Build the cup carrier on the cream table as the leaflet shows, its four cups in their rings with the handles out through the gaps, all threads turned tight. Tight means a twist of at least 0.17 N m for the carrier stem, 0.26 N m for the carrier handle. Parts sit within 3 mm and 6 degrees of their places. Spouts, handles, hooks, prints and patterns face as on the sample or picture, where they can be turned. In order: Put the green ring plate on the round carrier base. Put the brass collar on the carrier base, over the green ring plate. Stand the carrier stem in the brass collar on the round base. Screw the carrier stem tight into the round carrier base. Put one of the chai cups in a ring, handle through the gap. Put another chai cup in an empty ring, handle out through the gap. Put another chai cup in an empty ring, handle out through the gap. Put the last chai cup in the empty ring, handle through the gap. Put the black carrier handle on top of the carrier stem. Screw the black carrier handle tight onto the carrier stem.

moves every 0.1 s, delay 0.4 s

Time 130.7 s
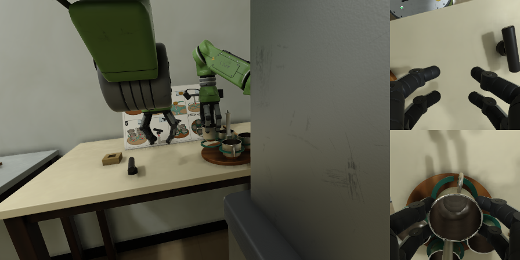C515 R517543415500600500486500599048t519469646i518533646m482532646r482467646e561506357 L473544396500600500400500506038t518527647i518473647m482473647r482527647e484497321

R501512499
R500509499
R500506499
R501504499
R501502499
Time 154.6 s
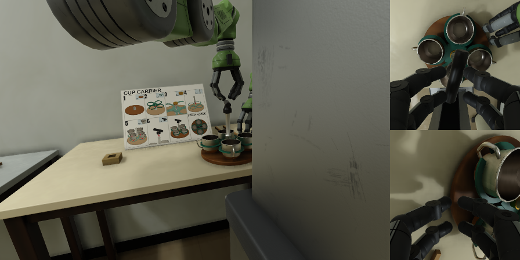C515 R556558434466589469435454440006t519489647i518511647m482511647r482488647e580500376 L533514414500600500596500529024t519520646i518479646m482480647r482521646e503471346

L499499498500438500500e500498501
L499500498500438500500e500500501
L499499499500439500500e500499501
L499499499500439500500e500501502
L499500499500438500500e500501502
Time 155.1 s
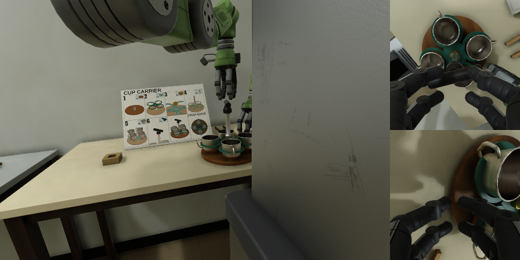C515 R556558435466589469435454440006t519489647i518511647m482511647r482488647e580500376 L533514414500600500518500598029t519523647i518478646m482478647r482522646e503473346

L499501499500438500500e500501501
L500503498500441500500
L500508498500453500500e500507501
L499513499500467500500t500496500i500503500m500503500r500498500e500508500
L499513499500482500500t500494500i500505500m500505500r500496500
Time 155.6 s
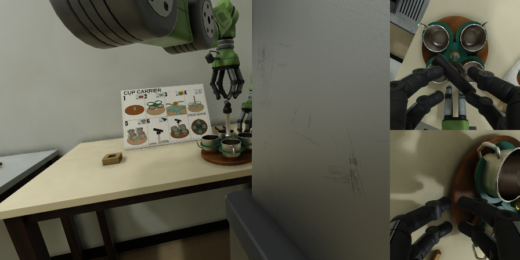C515 R556558435466589469435454440006t519489647i518511647m482511647r482488647e580500376 L533515414500600500428500569029t519523647i518478646m482478647r482522646e503474346

L499510498m500505500r500496500
L499504499t500494500i500505500m500505500r500496500
Lt500494500i500505500m500505500r500496500
Lt500499500i500500501m500505500r500496500
Li500499500m500500499r500495500
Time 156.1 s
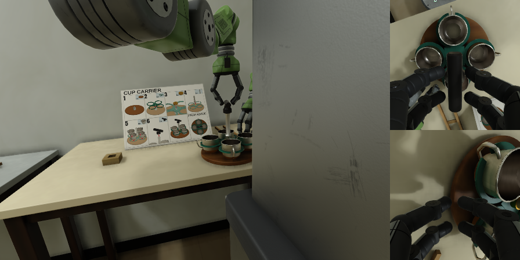C515 R556558435466589469435454440006t519489647i518511647m482511647r482488647e580500376 L533520414500600500401500513022t519518647i518481647m482481647r482520646e503477346

L499500499500503500500t500488495i500516494m500515494r500486495
L499500499500517500500t500477489i500530485m500529485r500473486
L500500499500533500500t500471484i500540476m500539476r500463477
L500500499500547500500
L499500498500555500500t499473485
L499501498500559499500m500537477
